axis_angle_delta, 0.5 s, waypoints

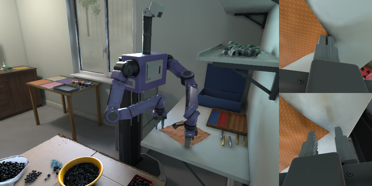R 251 -72 25, 4 3 -100, -74 -67 -5, 33. L 487 -115 21, -5 7 -100, 52 -85 -8, 2. Base. Camera 843 -967 651, -62 71 -33, 75 67 2

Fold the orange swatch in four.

right position: 0.2 0.1 -1.4; rotation: 0.91 -0.40 -0.01 0.8; gripper: 2.6
left position: 0.0 0.0 0.0; rotation: -0.06 0.03 1.00 0.1; gripper: 0.0
base: 0.0 0.0 0.0
